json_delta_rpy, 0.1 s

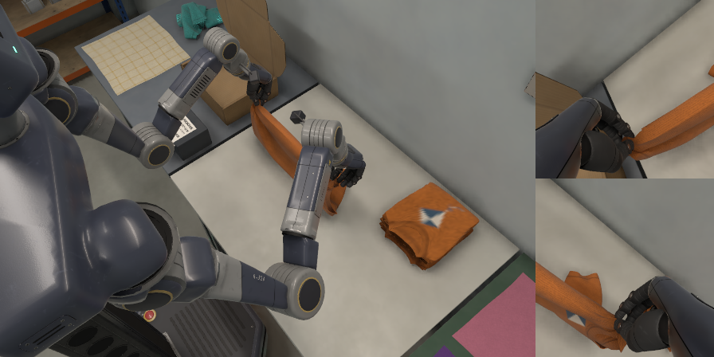R 545 -110 160, -23 0 -97, 97 0 -23, 0, tips 19 45 122, 22 59 126, 4 53 124, -12 50 122, -28 51 109. L 545 223 161, -23 0 -97, -97 0 23, 0, tips 17 -47 121, 22 -60 126, 4 -53 124, -12 -51 122, -28 -53 109. Base. Camera 126 -515 1046, 27 48 -83, 80 -60 -8

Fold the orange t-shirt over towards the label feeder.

{"right": {"position": {"x": -8.3, "y": -0.3, "z": -8.3}, "rotation": {"roll": 0.1, "pitch": 0.6, "yaw": 0.0}}, "left": {"position": {"x": -8.3, "y": -0.1, "z": -8.3}, "rotation": {"roll": 0.0, "pitch": 0.6, "yaw": 0.0}}}
